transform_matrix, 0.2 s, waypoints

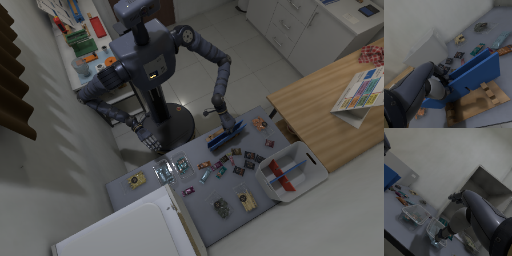R 371 -233 153, 79 4 -62, 61 13 78, 96, tips 15 -12 123, 21 106 124, 4 106 125, -13 107 122, -28 104 102. L 552 169 120, 16 -1 -99, -98 7 -16, 1, tips 15 -39 124, 24 -55 125, 6 -55 125, -9 -40 58, -21 -40 53. Base. Camera 830 -277 1274, -34 23 -91, 62 79 -3
right matrix: -0.106 0.610 0.785 0.371 0.991 0.125 0.037 -0.233 -0.076 0.783 -0.618 0.153; gripper: 0.096; thumb: 0.015 -0.012 0.123; index: 0.021 0.106 0.124; middle: 0.004 0.106 0.125; ring: -0.013 0.107 0.122; little: -0.028 0.104 0.102
left matrix: -0.070 -0.985 0.158 0.552 -0.998 0.069 -0.013 0.169 0.002 -0.159 -0.987 0.120; gripper: 0.001; thumb: 0.015 -0.039 0.124; index: 0.024 -0.055 0.125; middle: 0.006 -0.055 0.125; ring: -0.009 -0.040 0.058; little: -0.021 -0.040 0.053
base: 0.000 0.000 0.000

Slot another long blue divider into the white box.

right matrix: -0.106 0.610 0.785 0.371 0.991 0.125 0.037 -0.233 -0.076 0.782 -0.618 0.153
left matrix: -0.070 -0.997 0.038 0.552 -0.998 0.070 -0.005 0.169 0.002 -0.038 -0.999 0.139; gripper: 0.000; thumb: 0.017 -0.055 0.118; index: 0.022 -0.047 0.122; middle: 0.005 -0.048 0.122; ring: -0.009 -0.041 0.058; little: -0.021 -0.041 0.052
